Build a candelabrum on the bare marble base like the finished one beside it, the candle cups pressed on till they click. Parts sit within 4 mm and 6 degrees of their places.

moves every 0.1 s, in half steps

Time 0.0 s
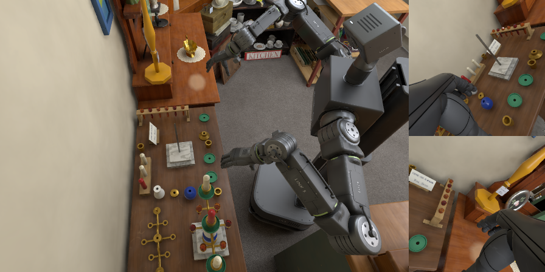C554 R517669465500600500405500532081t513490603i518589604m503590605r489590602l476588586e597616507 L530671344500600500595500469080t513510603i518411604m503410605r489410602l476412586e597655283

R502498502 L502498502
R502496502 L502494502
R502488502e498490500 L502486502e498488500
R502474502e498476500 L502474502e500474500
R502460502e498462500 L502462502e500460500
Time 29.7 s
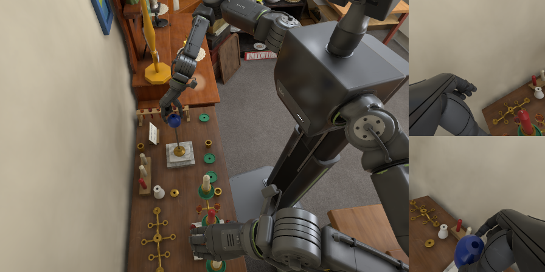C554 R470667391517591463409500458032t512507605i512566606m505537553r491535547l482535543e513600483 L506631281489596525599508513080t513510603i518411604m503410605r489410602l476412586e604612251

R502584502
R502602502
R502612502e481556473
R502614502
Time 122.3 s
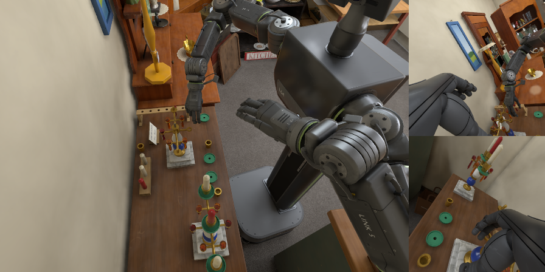C554 R495680406507600500481501402046t513510605i520568605m506569606r492534554l482533548e525610492 L533596331488588546566542438080t513510603i518411604m503410605r489410602l476412586e592614252

R469552614503498495500r500500502l500500501
R451554607504500497500r500500501l500500502
R440554601502502500500
R431552597502504502500
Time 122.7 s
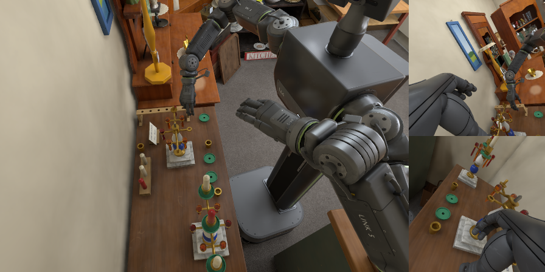C554 R488689426510599501481503402046t513510605i520568605m506569606r492534555l482533550e530610496 L532596330488588546566542438080t513510603i518411604m503410605r489410602l476412586e592614252

R426550593501506504500
R419546589501510504500
R416544585501514506500e472516481
R419542578502522510500
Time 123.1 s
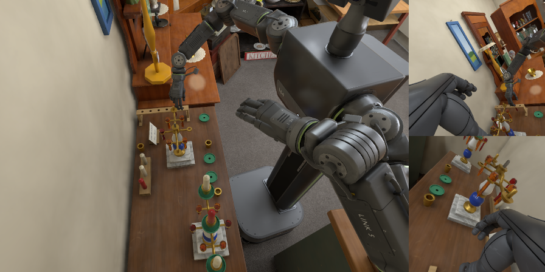C554 R472699444508600500475502403046t513510605i520568605m506569606r492534555l482533550e527613493 L532596331488588546566542438080t513510603i518411604m503410605r489410602l476412586e592614252

R427538567500530512500
R450530546500532512500
R472522526502528510500
R489514508501520508500
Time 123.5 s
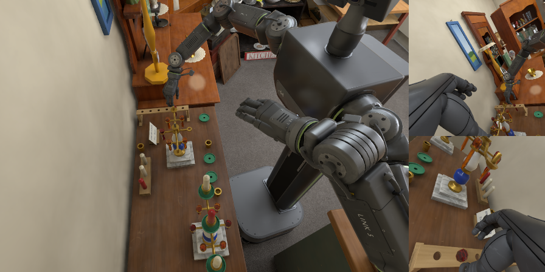C554 R463704452502600499458500409046t513510605i520568605m506569606r492534555l482533550e525615492 L532596331488588546566542438080t513510603i518411604m503410605r489410602l476412586e591614252

R498506502501512506500
R502502500501506504500
hold
hold
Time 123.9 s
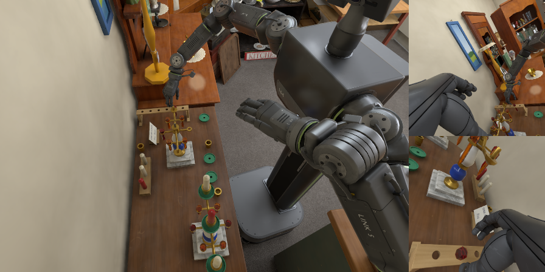C554 R463705452500600500454500411046t513510605i520568605m506569606r492534555l482533550e526615492 L532596331488588546566542438080t513510603i518411604m503410605r489410602l476412586e591614252

hold
R502514498t500505500i499495500m500495500
R499528496
R499538496500502500500i500495500m500494500
R500538498t500504500i500495500m500494500
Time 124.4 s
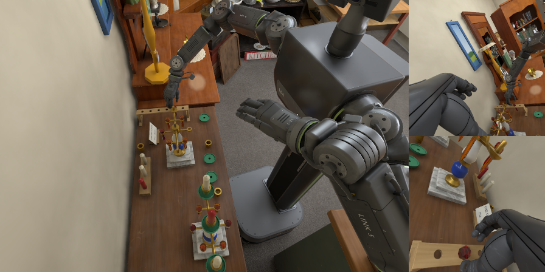C554 R462709452500600500454500411037t513514605i520564605m506564606r492534555l482533550e525618491 L532596331488588546566542438080t513510603i518411604m503410605r489410602l476412586e591614252

R502530498t500504500i500495500m500494500
R504522499t500504500i500495500m500494500
Rt500505500i500495500m500494500
Rt500505500i500495500m500494500
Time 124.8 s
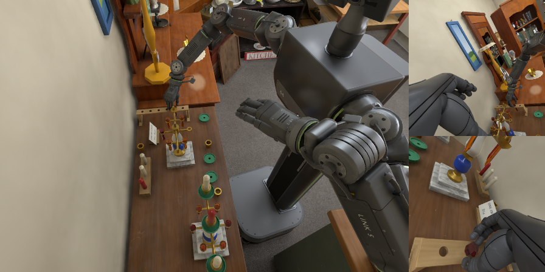C554 R462714452500600500454500411027t513518605i520558605m506557606r492534555l482533550e523621489 L532596331488588546566542438080t513510603i518411604m503410605r489410602l476412586e591614252

Rt500505500i500495500m500494500
Rt500505500i500495500m500494500
Rt500503500i500495500
Rt500500499i500495500m500499499
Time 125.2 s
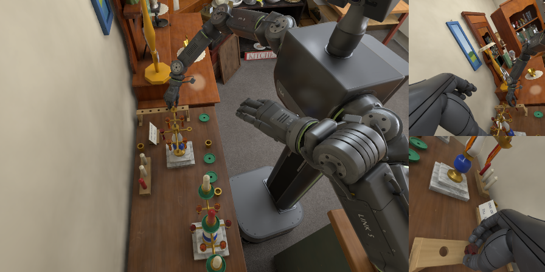C554 R463714452500600500453500411017t513522605i520551605m506552607r492534555l482533550e523621489 L532596331488588546566542438080t513510603i518411604m503410605r489410602l476412586e591614252

Ri500495500
Ri500494500
Rt500508499i500499499m500496499
Rt501513497i499498498m499494498r500500498l500500498
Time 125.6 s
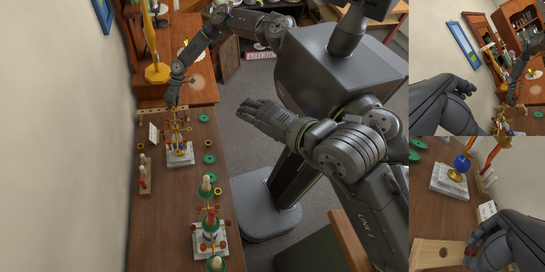C554 R463714452500600500453500411016t513521604i521548606m506551605r492534555l482533550e523621489 L532596331488588546566542438080t513510603i518411604m503410605r489410602l476412586e591614252

R502496500t501512498l501500498
R500492500i499497499r500500497
R500478500i499496499m500494498l501500498
R502464500r500500498
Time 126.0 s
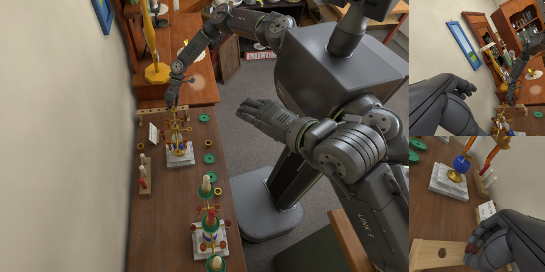C554 R462713452500600500453500412014t513523605i520549605m505551606r492534553l483533548e524620490 L532596331488588546566542438080t513510603i518411604m503410605r489410602l476412586e591614252

R502450500i499495498m500493497r500500498l500500498
R502440500t500511497r500500498l500500498
R502434500r500500498
R502430500r500500498l500500498
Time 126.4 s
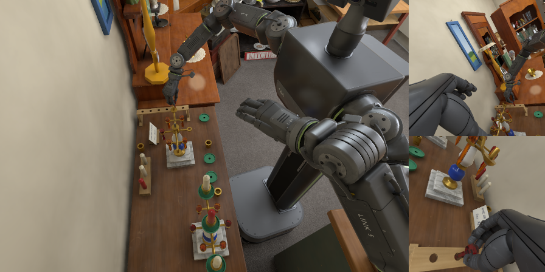C554 R462703452500600500453500412014t513523605i520549605m505551606r492534550l482533545e527615493 L532596331488588546566542438080t513510603i518411604m503410605r489410602l476412586e591614252

R501426496499496496500r500500498
R500420488498492490500t500512497m500493497r500501498l500501498
R496410466499488486500
R495400444499486484500t500513497m500492497e480480492
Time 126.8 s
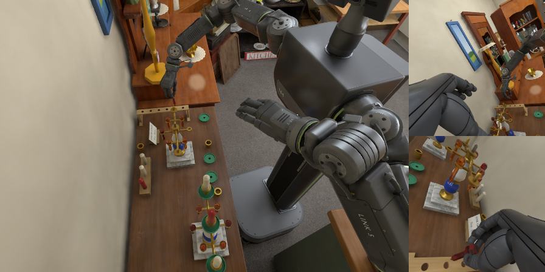C554 R462689449505600499457501410014t513523605i520548605m505551606r492534548l482534543e529611495 L532596331488588546566542438080t513510603i518411604m503410605r489410602l476412586e591614252

R500392425499484486500r499501499l500501499e477478488
R513392418500484488500e480478490
R529394417500486492500
R541398417499486496500
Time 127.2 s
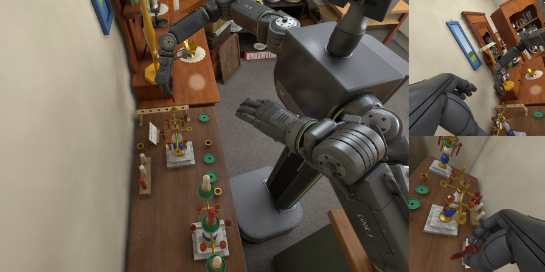C554 R463671436512599500466505406014t513523605i520549605m506551606r491535547l482535543e526607493 L532596330488588546566542438080t513510603i518411604m503410605r489410602l476412586e591614252

R551406415500484502500
R556416408499482504500
R558440395500482508500
R553464384500480508500
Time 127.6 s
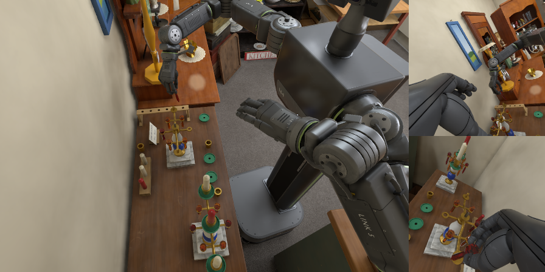C554 R472656420509600502475504403014t513523605i520549605m506551606r491535547l482535543e525604493 L533596331488588546566542438080t513510603i518411604m503410605r489410602l476412586e591614252

R550492377498482511500e448496463
R548514379496482509500e442500452
R547536404494486509500e456504462
R544546433493488507500t500513496m499491496r500501499e470514471
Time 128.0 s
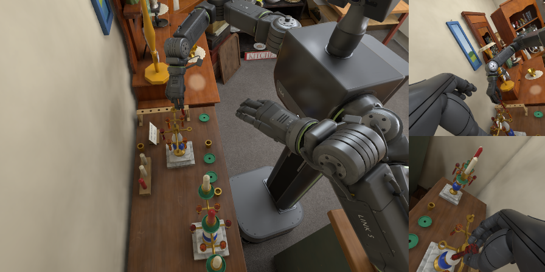C554 R479656401504600502485503401014t513523605i520549605m506551606r491535547l482535543e516604486 L532596330488588546566542438080t513510603i518411604m503410605r489410602l476412586e591614252

R534542465495492505500
R524530485496494503500
R511516496
hold
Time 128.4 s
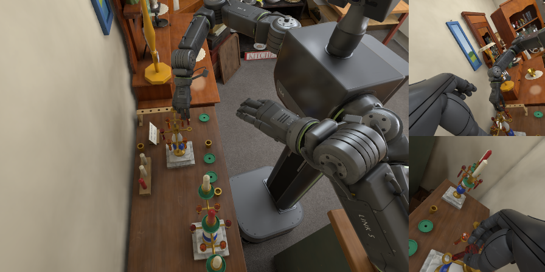C554 R484663394501600500490500401014t513524605i520549605m505551606r491536547l482535542e514606484 L533596330488588546566542438080t513510603i518411604m503410605r489410602l476412586e591614252

hold
hold
hold
R508502500499500506500
R514506497500500510500
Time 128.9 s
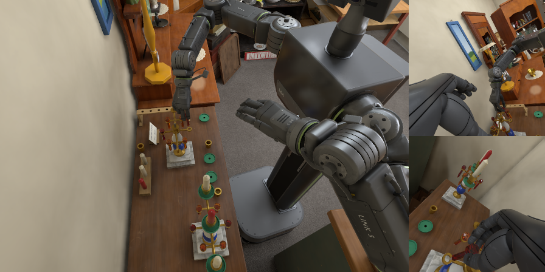C554 R484663394500600500490500401014t513524605i520549605m505551606r491536547l482535542e514606484 L532596330488588546566542438080t513510603i518411604m503410605r489410602l476412586e591614252

R514512497500500510500
R510516498499500506500
R506520501
R504524501
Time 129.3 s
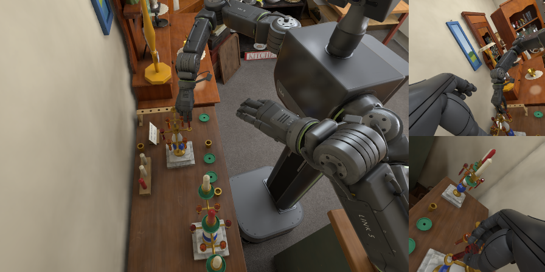C554 R485666393495600499490499401014t513524605i520549605m505551606r491536547l482535542e514607484 L532596330488588546566542438080t513510603i518411604m503410605r489410602l476412586e591614252

R502530502
R502534500
R502540500
R502544500i499496499m500490495
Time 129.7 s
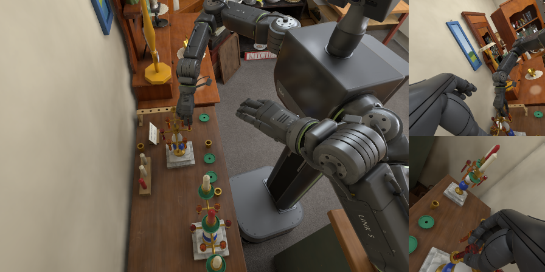C554 R486672393496600499490499401014t513524605i520549605m505551606r491536547l482535542e514609484 L532596330488588546566542438080t513510603i518411604m503410605r489410602l476412586e591614252

R502546502
R502542502
R502534502
R502522500
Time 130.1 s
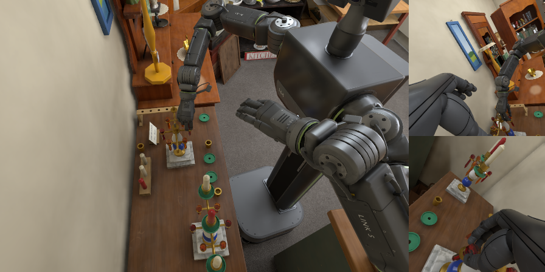C554 R486679393496600499490499401014t513523605i520548605m505550605r491536547l482535542e513612482 L532596330488588546566542438080t513510603i518411604m503410605r489410602l476412586e591614252

hold
R502504502
R502500502
hold
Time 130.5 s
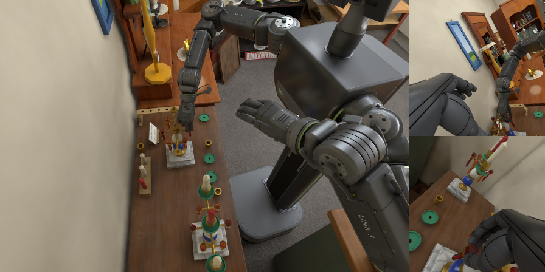C554 R486682393495600499490499401014t513523605i520548605m506550605r491536547l482535542e513613482 L532596330488588546566542438080t513510603i518411604m503410605r489410602l476412586e591614252

hold
R502496500t500507499i500498500m500495498
Rt500501500i500499500m500499500
Rt500499500i500501500m500501500
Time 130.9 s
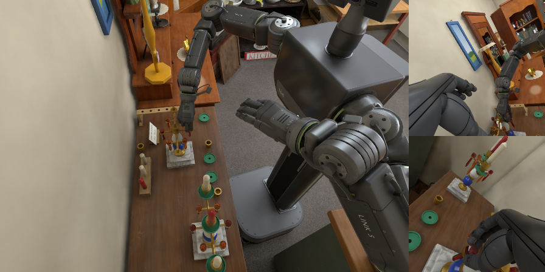C554 R486681393495600499490499401015t513522605i520549605m506551606r491536547l482535542e513613482 L532596330488588546566542438080t513510603i518411604m503410605r489410602l476412586e591614252

R502494500t500499500i500502500m500502500
R504480501t500498500i500503500m500502500
R507464503500498500500t500498500i500503500m500503500
R524462510498488502500t500493500i500511500m500509500r500499503l500499502
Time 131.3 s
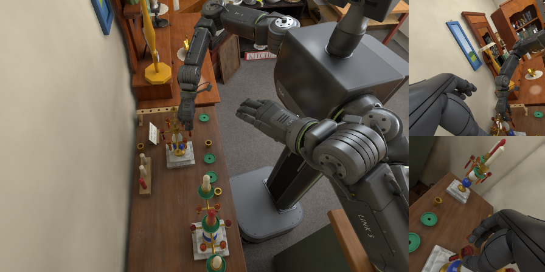C554 R486677393495600499491499400021t513520605i520552605m506554606r491536547l482535542e513612483 L532596330488588546566542438080t513510603i518411604m503410605r489410602l476412586e591614252

R545474520498476502500t500489499i500516500m500514499l500498504
R570504538498470500500t500485499i500519500m500517499r500498506l500499503
R584534555500472498500t500483500i500518500m500518500r500499503l501499505
R579562571502474498500t500482500i500518500m500518500
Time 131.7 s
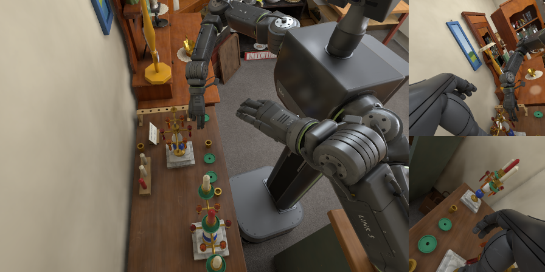C554 R498679400495600498507498400060t513502605i520575606m506575606r491534552l482533547e520611488 L532596330488588546566542438080t513510603i518411604m503410605r489410602l476412586e591614252

R560578580504474497500t500486499i499511500m500514500r500500502
R539588586503474495500t500494499i500508499
R521592590503476495500l500500501
R508590594503478495500r500500502
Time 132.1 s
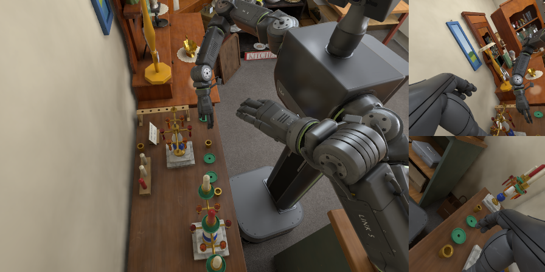C554 R505695415498600498522499402080t513493604i520585605m506586605r491534554l482533549e527613493 L532596330488588546566542438080t513510603i518411604m503410605r489410602l476412586e591614252

R500588598504480497500i500501500
R495584601504482497500e504510501
R489580604502486500500e500510498
R485578605502488500500
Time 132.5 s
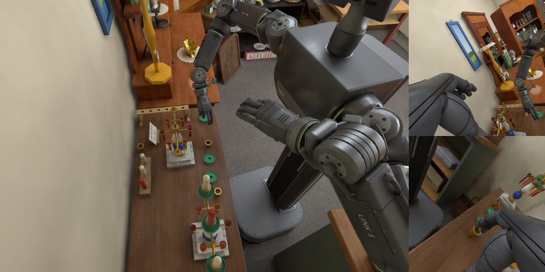C554 R504710433500600499532499405080t513493604i520586605m506586605r491534555l482533550e529614494 L532596331488588546566542438080t513510603i518411604m503410605r489410602l476412586e591614252

R483576601502490500500
R486570586502490500500
R488560567500492500500
R494542542500494502500
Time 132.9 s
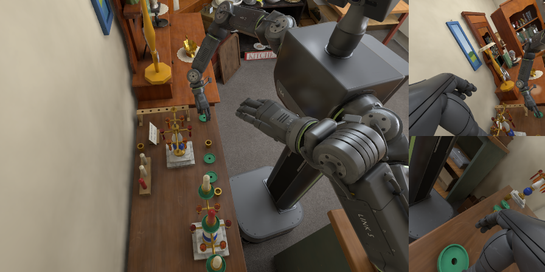C554 R501722448501600499537499407080t513493604i520586605m506586605r491534555l482533550e527619492 L532596331488588546566542438080t513510603i518411604m503410605r489410602l476412586e591614252

R498528523500494502500
hold
hold
R502500500502500500500
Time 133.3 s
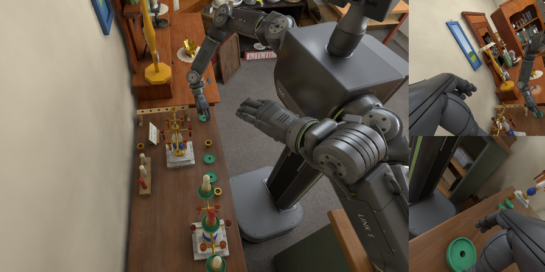C554 R501725450500600499539499408080t513493604i520586605m506586605r491534555l482533550e527621491 L532596331488588546566542438080t513510603i518411604m503410605r489410602l476412586e591614252

hold
hold
R500512500t500504500i500497500m500498500
R500526500t500507500i500494500m500495500
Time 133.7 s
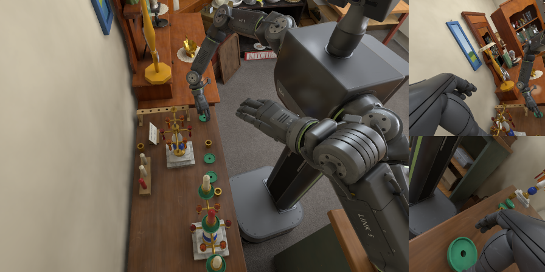C554 R501726450500600500538500408077t513495604i520584605m506585605r491534555l482533550e526621491 L532596331488588546566542438080t513510603i518411604m503410605r489410602l476412586e591614252

R500534500
R502534500t500506500i500495500m500495500
R502526500t500507500i500495500m500495500
R502518500t500507500i500494500m500495500
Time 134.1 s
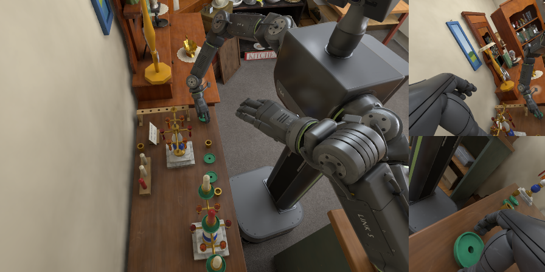C554 R501731450501600500539500408064t513502604i520578605m506579605r491534555l482533550e525626488 L532596331488588546566542438080t513510603i518411604m503410605r489410602l476412586e591614252

R502510500t500506500i500495500m500495500
Rt500506500i500495500m500495500
Rt500505500i500495500m500495500
Rt500500501i500499500m500495500
Rt500501500m500499500
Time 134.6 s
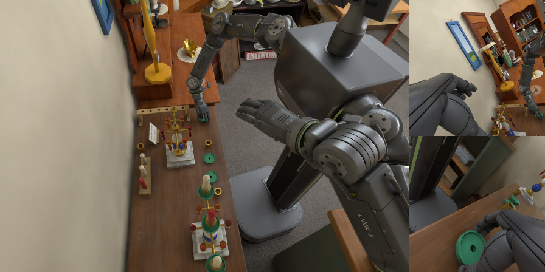C554 R501733449500600500538500408053t513507605i520572605m506572605r491534555l482533550e524627488 L532596331488588546566542438080t513510603i518411604m503410605r489410602l476412586e591614252

Rt500507500i499497500m500499500
Rt501513499i499495500m500497499r500500498l500500498
Rt501514499i499493500m500495499l501500498
Rm500494499r500500498
Ri500492500m500493499r500500498l501501498
R502496500r500500498
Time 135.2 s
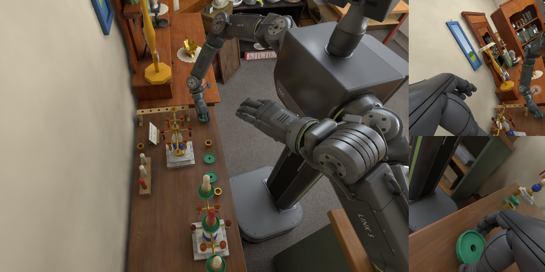C554 R501733449500600500538500408050t513509605i520572605m506572605r492534552l483533547e524627488 L532596331488588546566542438080t513510603i518411604m503410605r489410602l476412586e591614252

R500490500r500500498l500500498
R500472498
R497450494500502500500i499493500r500500498l500500498
R486424482
